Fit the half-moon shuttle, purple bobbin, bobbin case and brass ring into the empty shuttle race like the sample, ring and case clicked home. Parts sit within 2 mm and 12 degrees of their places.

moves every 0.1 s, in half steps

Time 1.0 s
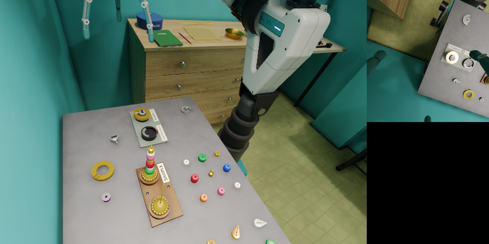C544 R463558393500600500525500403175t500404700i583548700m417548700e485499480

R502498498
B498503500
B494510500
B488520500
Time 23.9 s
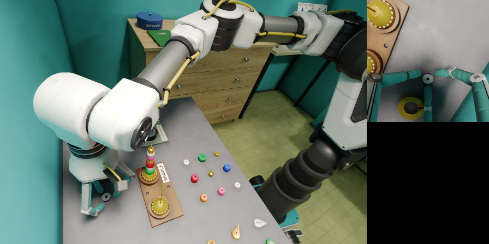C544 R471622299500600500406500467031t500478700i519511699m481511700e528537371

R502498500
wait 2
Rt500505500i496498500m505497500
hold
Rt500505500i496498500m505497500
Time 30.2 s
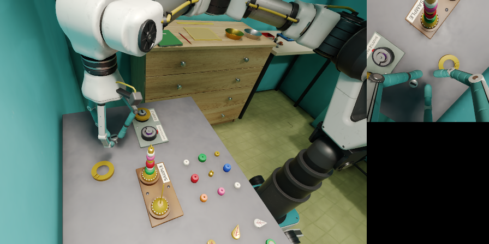C544 R469604330501600500414501449025t500481699i517510699m484510700e527525402

R428508423499486504500
R452514449500492502500
R472518469
R490514488
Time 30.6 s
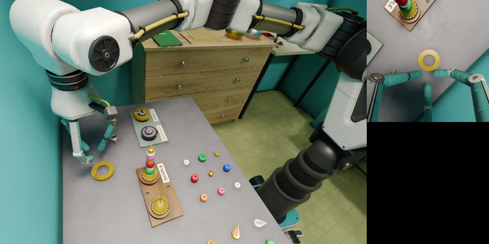C544 R459606320501600500418501443025t500481699i517510699m484510700e526529384

hold
hold
hold
hold
R507506495t500494500i505503500m495503499
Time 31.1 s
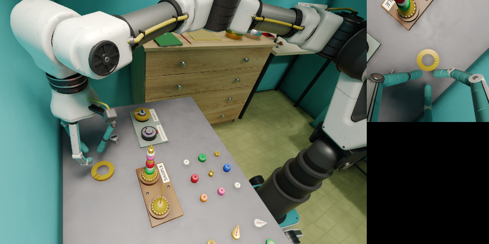C544 R459607319500600500418500443025t500481699i517510699m484510700e526530383

R513514495t500488500i510506500m490505499
R521526490t500484500i514508500m486508500
R525532489t500484500i514508500m486508500
R525536487
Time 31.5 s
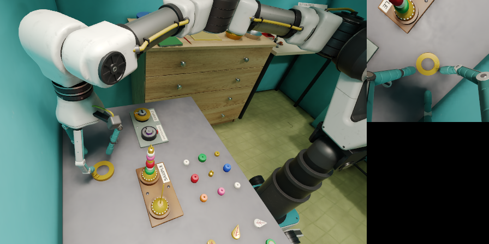C544 R461611318500600500418500443059t500464699i531518699m470518699e526532384

R523538489m495503500
R516534491500500502500
R513532495e498514500
R509530498
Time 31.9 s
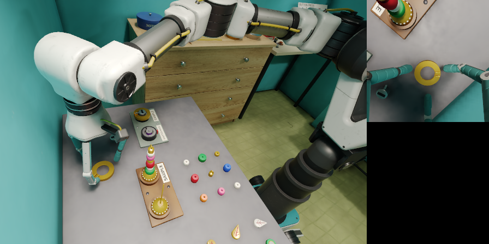C544 R464617317500600500418499443069t500459699i535520699m465520699e526535386

R506528499
R504522499
R502516498
hold
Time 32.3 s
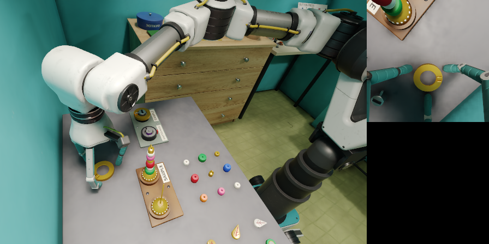C544 R464622317500600500418499443069t500459699i535520699m465520699e526536386

hold
hold
Rt500502500i498499500m502499500
Rt500505500i496498500m504498500
hold
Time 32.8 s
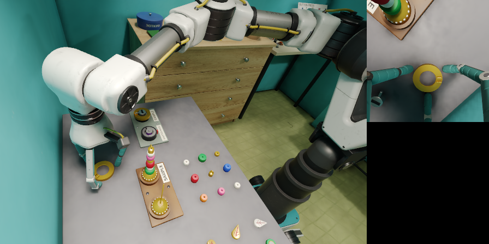C544 R464622317499600500418499443065t500461699i533519699m466520699e526537385

Rt500505500i496498500m504498500
Rt500505500i496498500m504498500
Rt500505500i496497500m504498500
Rt500505500i496497500m504497500
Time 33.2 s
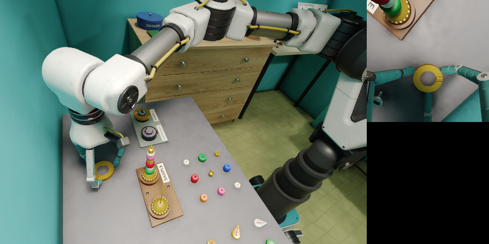C544 R464622317499600500418499443055t500467699i529517699m470518699e526537385

Rt500501500i499499500m501499500
Rt500505499i493496499m507496499
Rt500509498i488493497m512493497
R502496500t500511497i485491496m515492496
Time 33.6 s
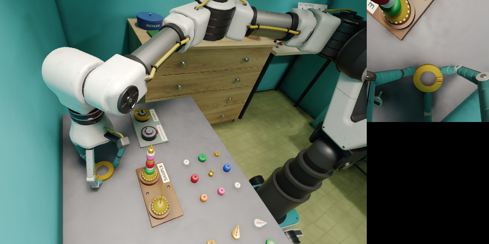C544 R464622317499600499418499443053t500468699i528517699m471517699e526537385

R502476500
R505454503502502500500m513492497
R522428523502518500500
R544418552502536500500e501448580
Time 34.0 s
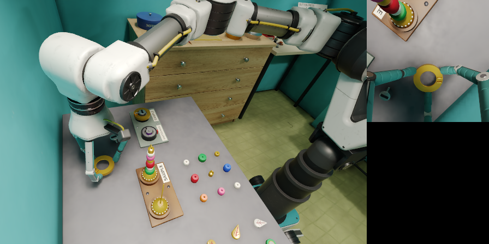C544 R465615319499600500415500447052t500468699i528517699m472516699e526534387

R569432588500556500500e507448628
R588458613500568498500e519460653
R599484623500572498500e528476657
R597496619500570498500e535486644
